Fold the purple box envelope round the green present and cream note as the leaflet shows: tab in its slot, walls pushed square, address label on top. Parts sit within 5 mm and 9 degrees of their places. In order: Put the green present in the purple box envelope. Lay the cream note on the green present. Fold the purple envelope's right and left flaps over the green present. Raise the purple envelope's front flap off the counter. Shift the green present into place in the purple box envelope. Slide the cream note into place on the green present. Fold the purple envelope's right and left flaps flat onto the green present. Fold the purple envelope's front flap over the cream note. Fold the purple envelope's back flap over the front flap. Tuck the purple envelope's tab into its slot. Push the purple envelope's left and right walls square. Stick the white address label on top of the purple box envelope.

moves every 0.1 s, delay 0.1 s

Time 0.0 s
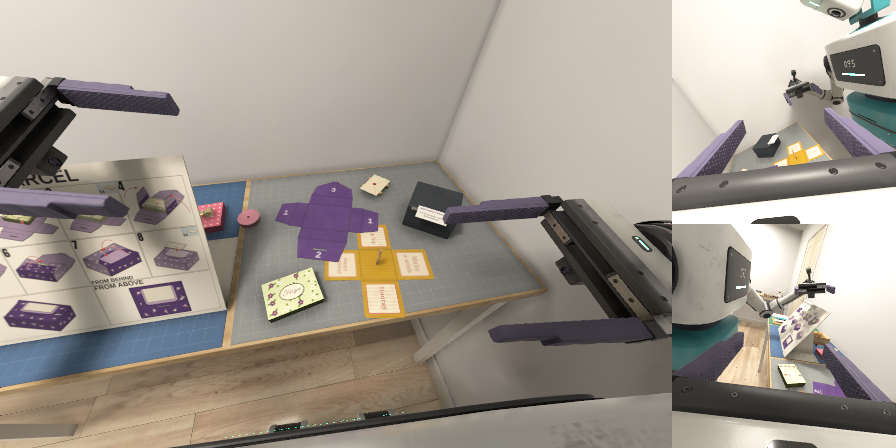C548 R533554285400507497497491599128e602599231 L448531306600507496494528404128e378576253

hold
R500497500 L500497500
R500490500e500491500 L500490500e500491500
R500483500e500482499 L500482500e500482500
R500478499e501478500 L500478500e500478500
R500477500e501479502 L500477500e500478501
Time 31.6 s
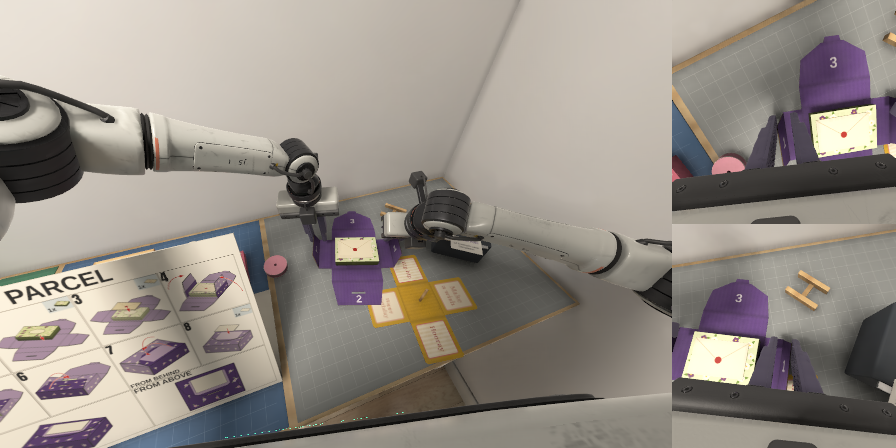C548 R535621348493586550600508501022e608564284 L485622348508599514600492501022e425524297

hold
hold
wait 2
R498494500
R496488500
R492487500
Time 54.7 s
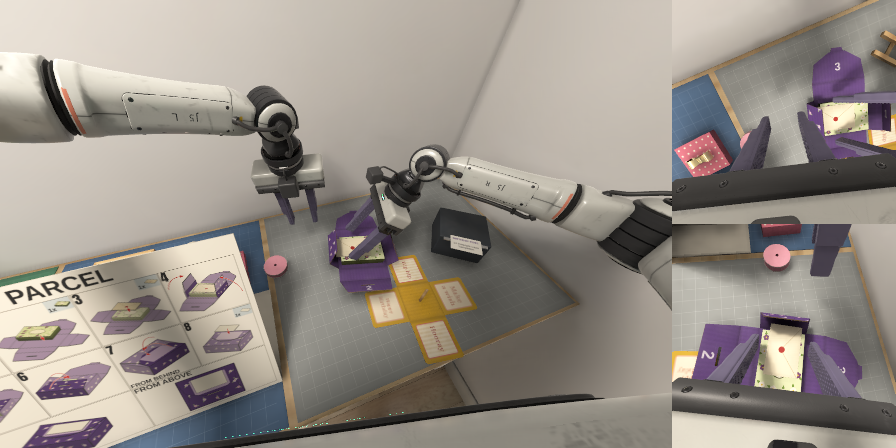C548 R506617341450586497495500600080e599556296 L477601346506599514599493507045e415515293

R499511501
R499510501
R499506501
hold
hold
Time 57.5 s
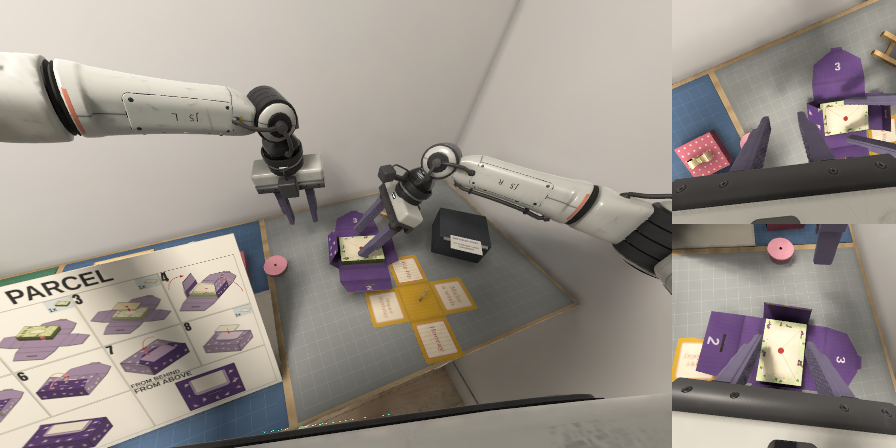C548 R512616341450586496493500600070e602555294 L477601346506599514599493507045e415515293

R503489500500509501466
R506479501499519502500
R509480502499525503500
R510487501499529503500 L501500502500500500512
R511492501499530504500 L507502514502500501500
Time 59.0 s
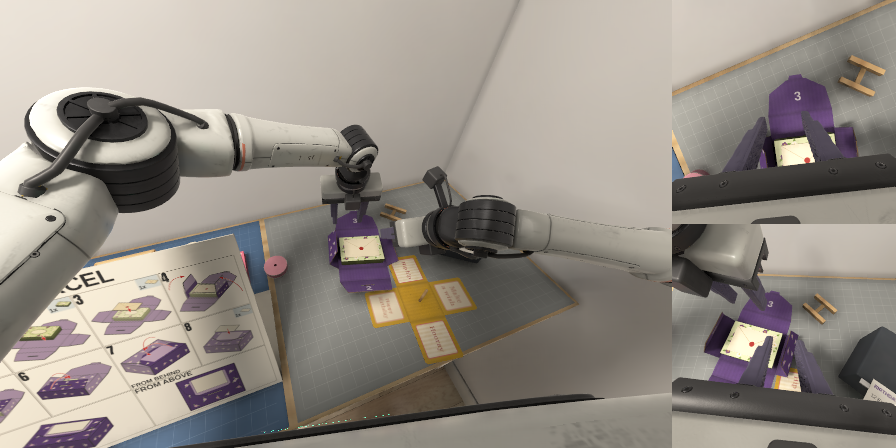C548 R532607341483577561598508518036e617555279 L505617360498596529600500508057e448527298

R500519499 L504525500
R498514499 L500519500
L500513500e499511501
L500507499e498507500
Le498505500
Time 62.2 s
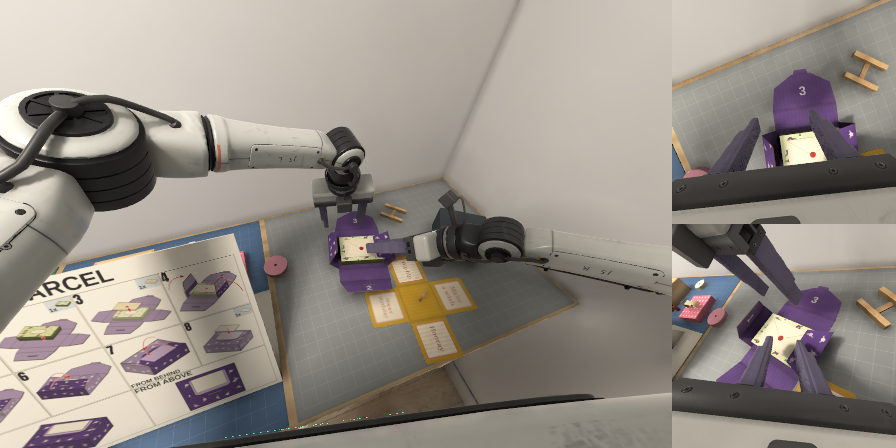C548 R521617337435564542575542551036e624552269 L500615356503597526600494508080e439527299

L503501484495500500500
L507503491495500501500
L511503497497500501500
L515501501501500502500
L518500502504500503500
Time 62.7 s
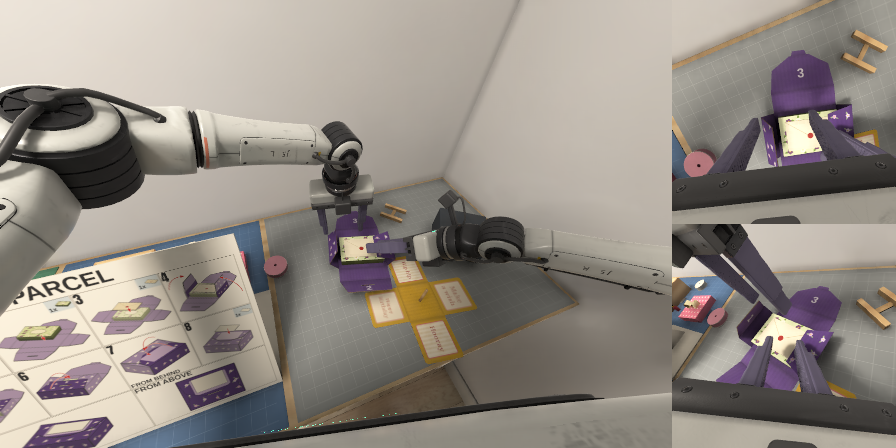C548 R521617337435564542575542551036e624552269 L502614350505598517600494507080e438527299

L518502502505500504500
L516505501504500503500
L512508501504500502500
L509510501503500502500
L506510501
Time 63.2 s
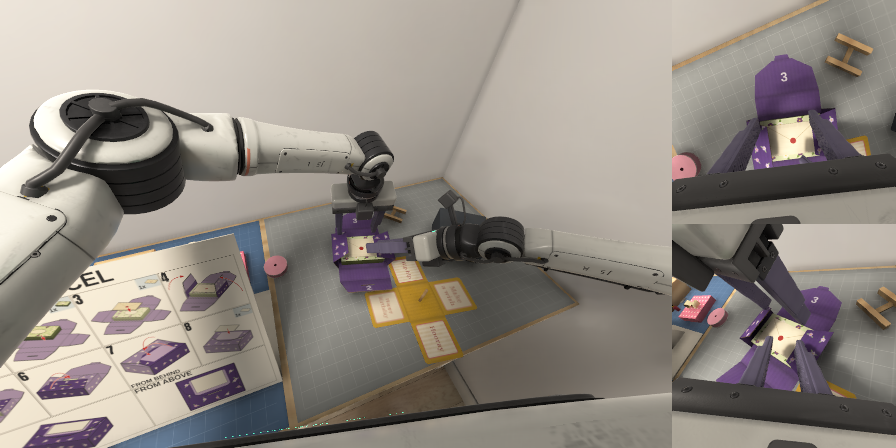C548 R521617337435564542575542551036e624552269 L511616350499597525600499507080e449528298

L503509501
L501509501
L500507500
L500504500
hold
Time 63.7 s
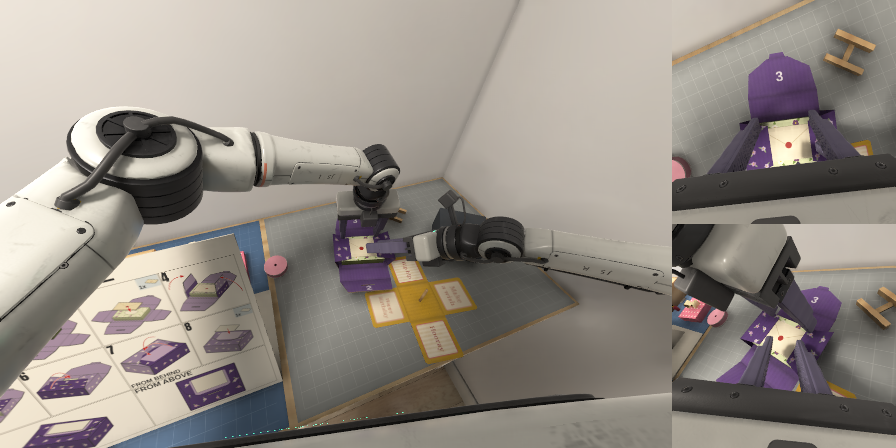C548 R521617338435564542575542551036e624552269 L512620351498597526600500507080e452531298

hold
R500494500
R500487498500499499508
R501483490503490497500
R503485481507481494500
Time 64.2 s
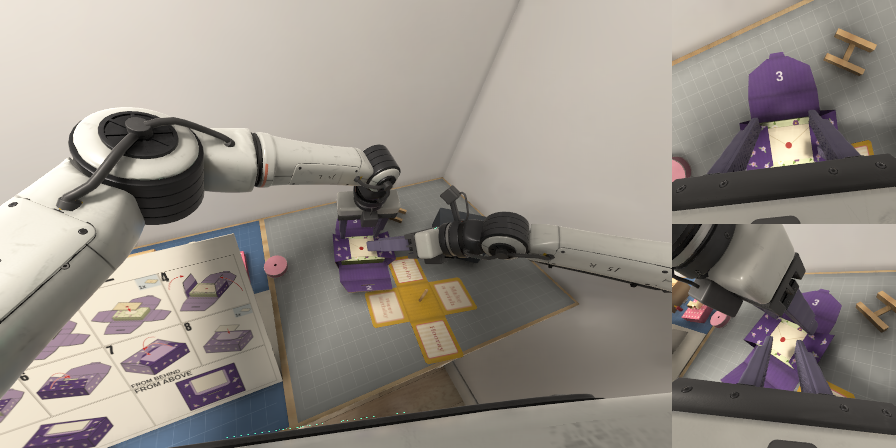C548 R521613336435564540574541554036e625551269 L512620351497597526600501507080e453531298

R504490476510475494500
R503495475511473494500
R503499476512472495500
R502500475513471496500
R503502475513472497500
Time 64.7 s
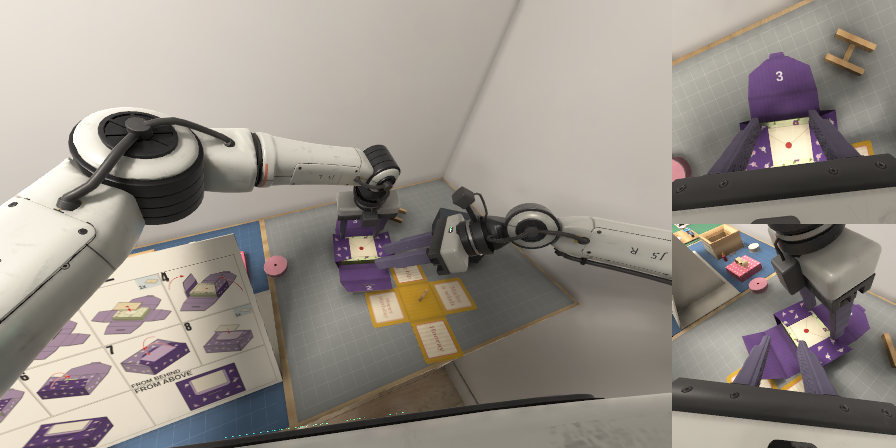C548 R523609325428566523547522586044e628546264 L512620351497597526600501507080e453531298

R503504476513472499500
R503508477513472500500
R503511480513474501500
R501516490508484501500e497504506
R500519499503494501500
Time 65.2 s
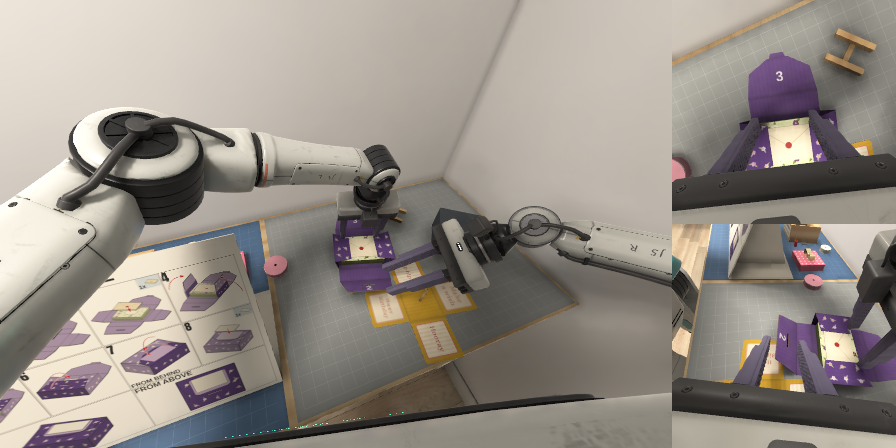C548 R524613311423564499495496600044e628547262 L512620351497597526600501507080e453531298

R499515505
R500511507
R500504507
R500500506
R499496507500500500500
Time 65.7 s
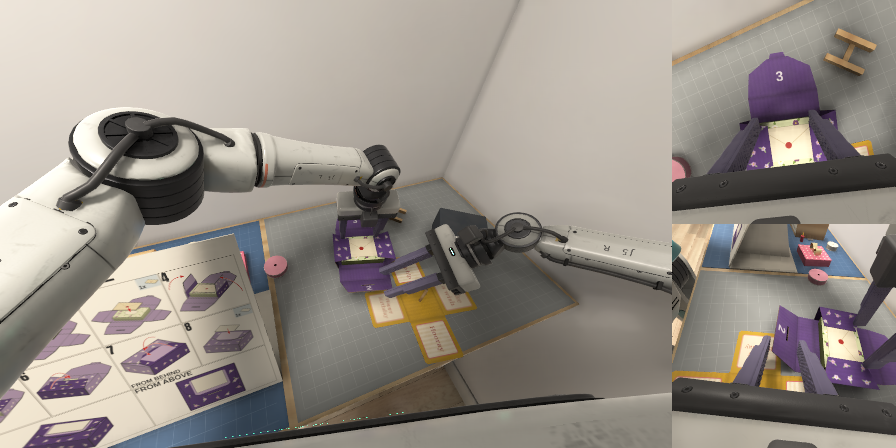C548 R524619314423564498493495600044e626550265 L512621351497597526600501507080e453531298

R499493508500500501500
R500492510500500502500
R500494511501500502496
R499502511
R499510508501500501460
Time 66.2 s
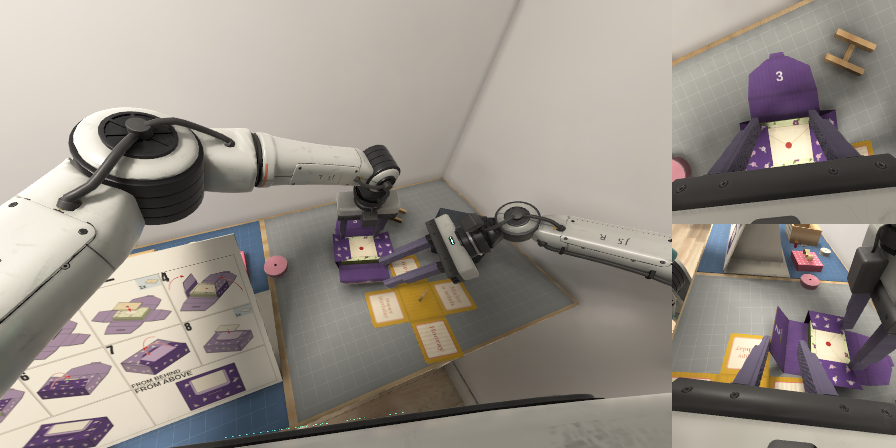C548 R524616319421562498493494600043e626550267 L512621351497597526600501507080e453531298

R500510505501500501460
hold
hold
hold
hold
R500493503
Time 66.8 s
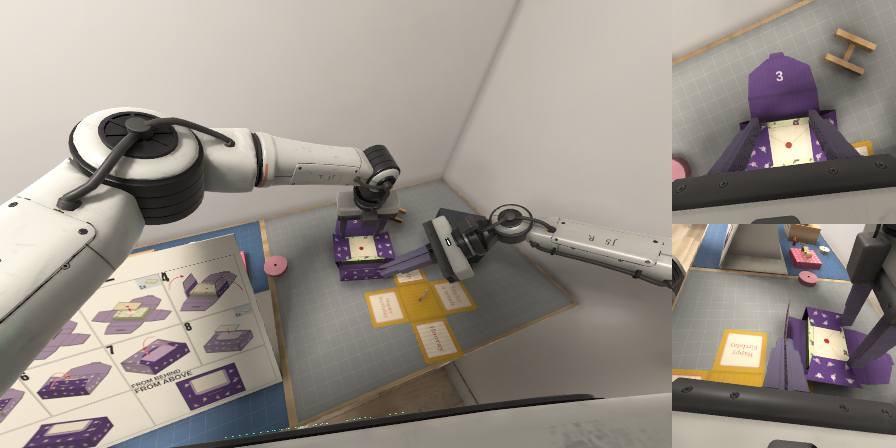C548 R524618320421561498492493599001e624552269 L512621351497597526600501507080e453531298

R500487507
R499485511 L500502500500500499500
R498487514
R498490516
R498494517500501500533
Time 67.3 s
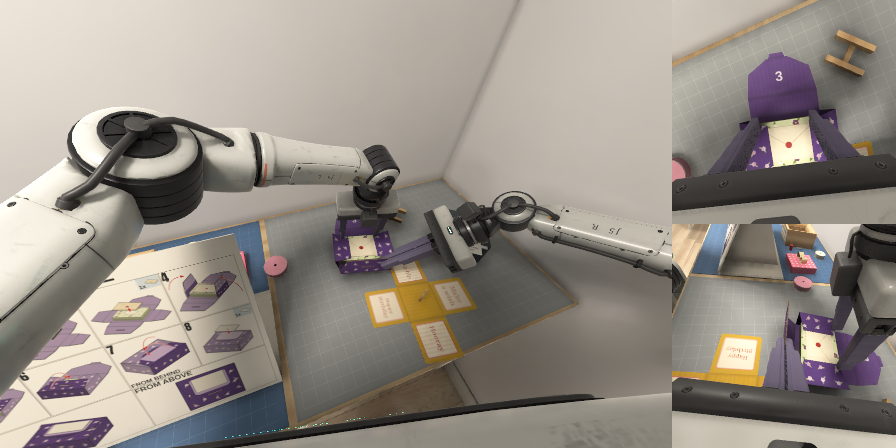C548 R524613323421561498492494599001e624551270 L512620351497596526600501507080e452531298

R498498512
hold
R499502503
hold
R499501500501500500500
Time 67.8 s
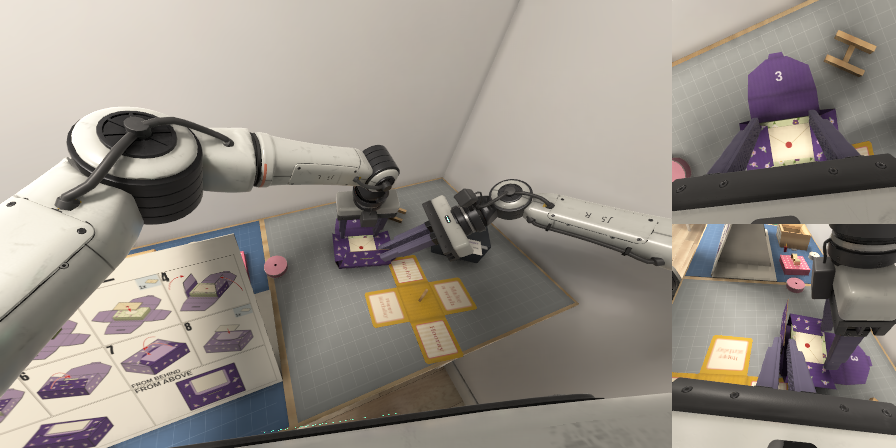C548 R523611328421561498493494600022e622551273 L512620351498596526600501507080e452531298

R502500500
R513501499
R525502498
R529502494
R525500488501500500500
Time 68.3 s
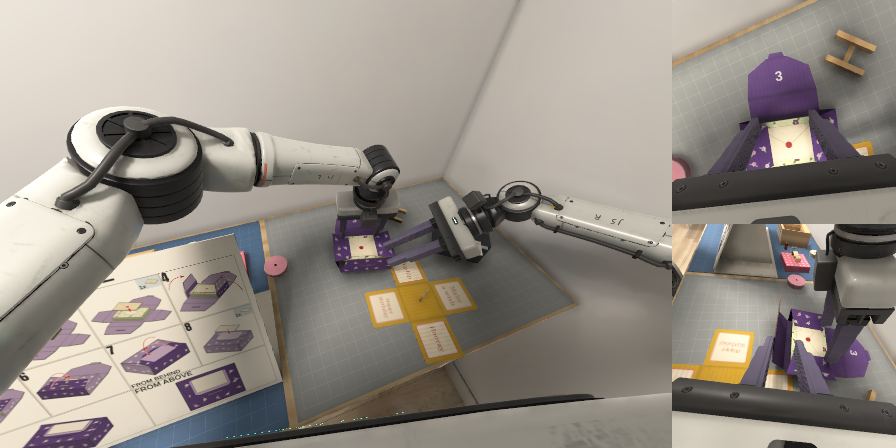C548 R527611328421561498493493599034e624551269 L512620351498596526600500507080e453531298

R515498472505500500500
R504498458508500501500
R491503459509500501500
R481508470507500500500
R476508486
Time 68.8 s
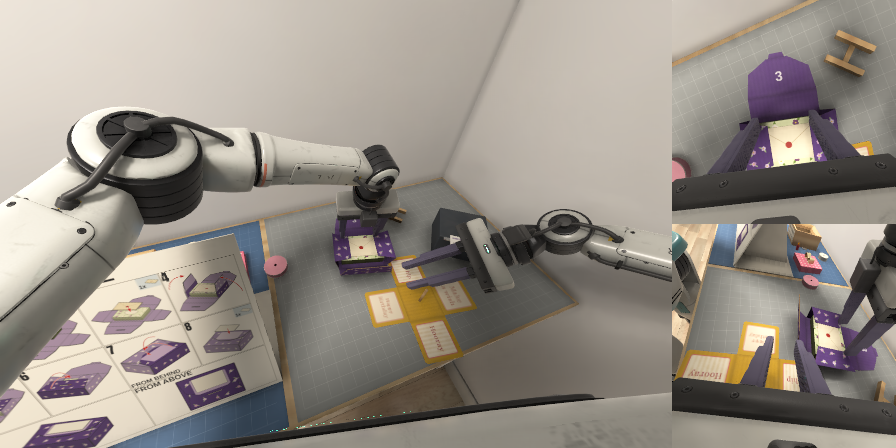C548 R534612312421561505493482598034e632543254 L512620351498596526600501507080e452531298

R476506500
R483501513500499501500
R492497521
R497494524500500500500e494503516
R499494524
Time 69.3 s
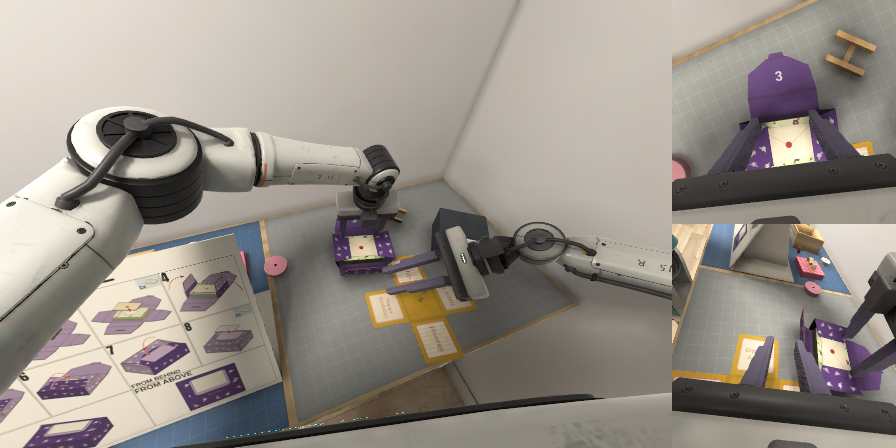C548 R524614312420560507493479598034e629548259 L512620351498596526600501507080e452531298

R499496523
R499499522
R499503520
R499507516
R499510510
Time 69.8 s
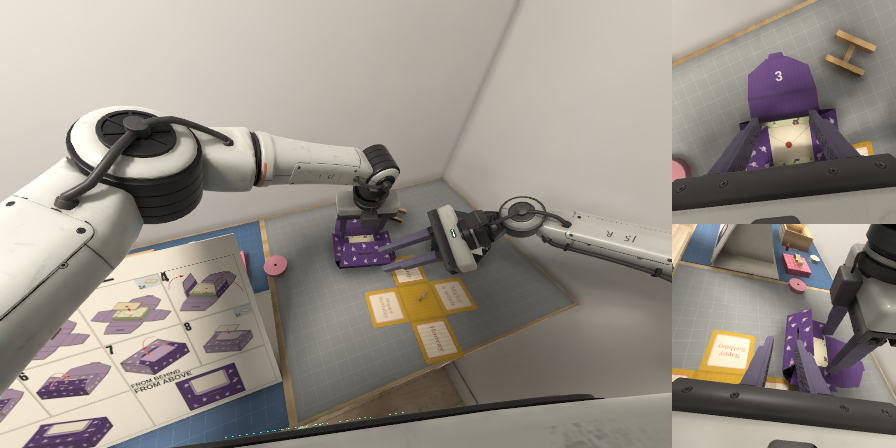C548 R523612325420560506493480598034e626550267 L512620351498596526600501507080e452531298

R500512506
R500510506
R499507509
R499504511
R499502511 L501501499500500499460
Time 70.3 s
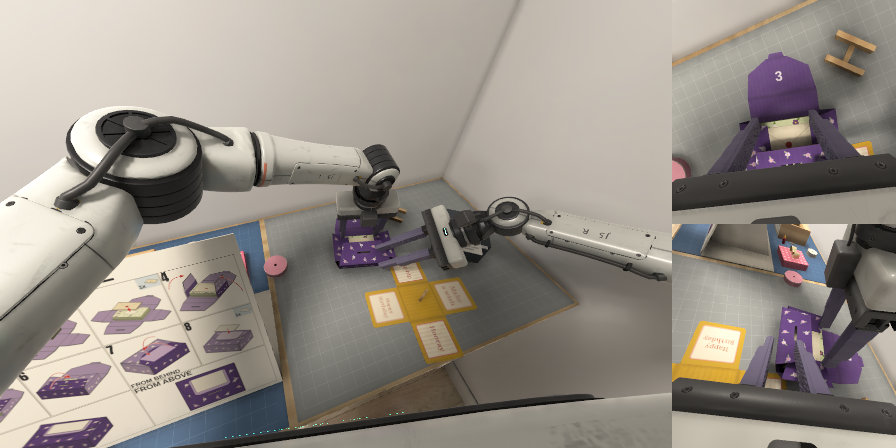C548 R523617330420560507493479598034e623553271 L512620351498596526600501507080e452531298

R499503508 L500493499501500499460
R500505503 L497485499504500500460
L486485496508500501500
L477490490512500501460e478468498
L477495479514500501460e482468496
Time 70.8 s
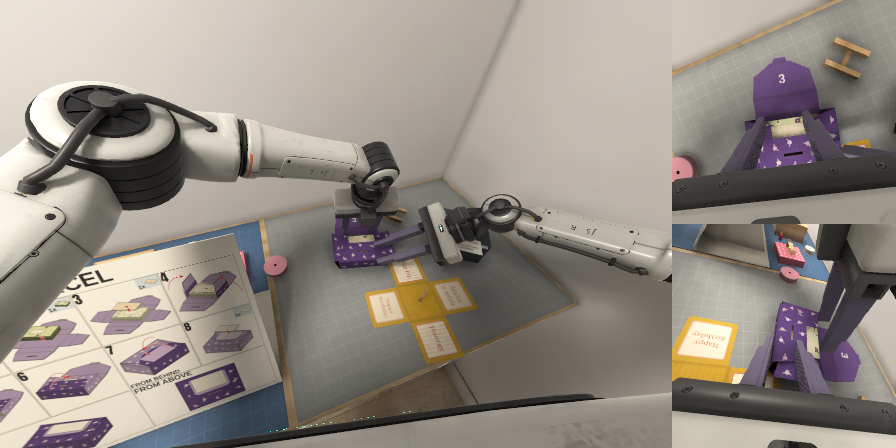C548 R523618333420560507493479598034e621555273 L510616350497594533600500507048e448525298

L482499469514500501460e492473494
L490503469513499501500e504484495
L498507476511499501500e510500499
L501511487506500501500e504515504
L500514496e499518505
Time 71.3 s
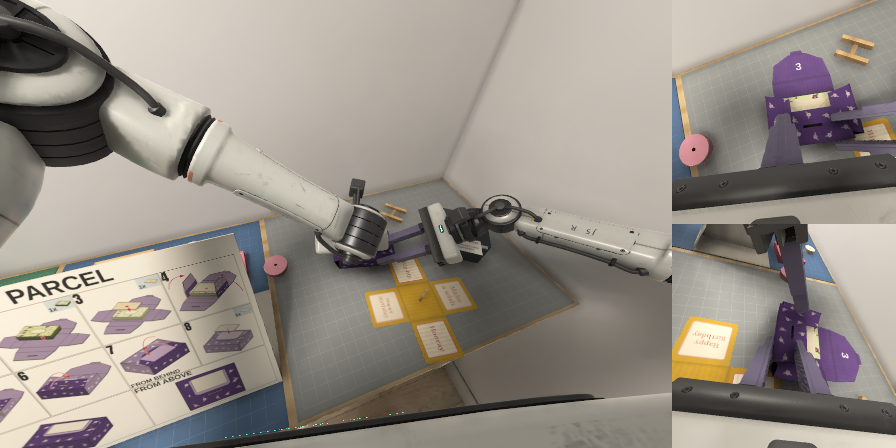C548 R523618333420560507493479598034e622555273 L502615337496583556600500507000e445514296

R500498499 L500510500e502509502
R500493497 Le503502500
R501486499
R501482504500500499510 L500505499
R495485520497500496500
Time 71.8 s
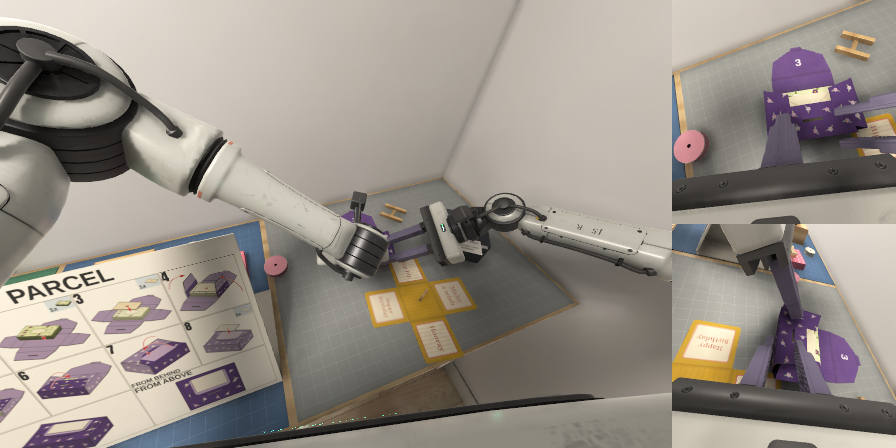C548 R523616332420560507493480598034e622553272 L502618336496581558600500507000e445517297

R489492537494500493500
R485498546493501491500e466496545
R485501547493501490500
R486502547494501490500
R486504545494501491500
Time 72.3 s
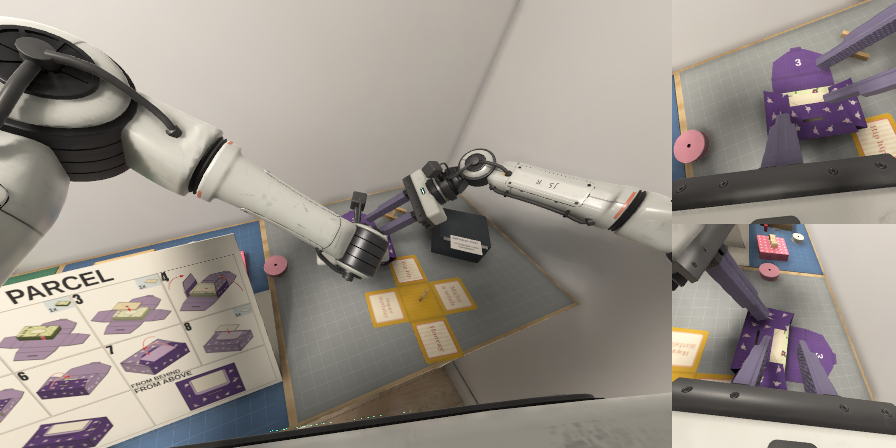C548 R517611351429570500491491599044e608551290 L502618336496581558600500507000e445517297

R487505542494501491500
R488506538495501492500
R490507532497501493500
R493509526497501494500
R496507517498501496500
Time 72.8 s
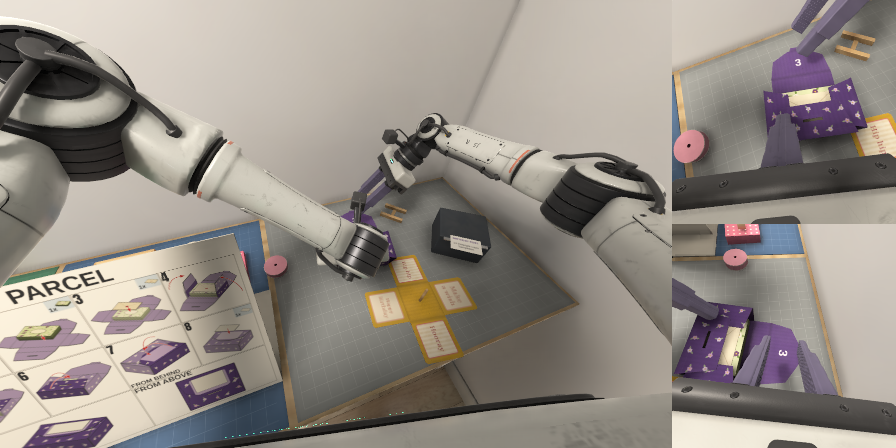C548 R511613372440580492492503600044e578549308 L502618336496581558600500507000e445517297

R498504507
R501502503
hold
hold
R499511503500503500500
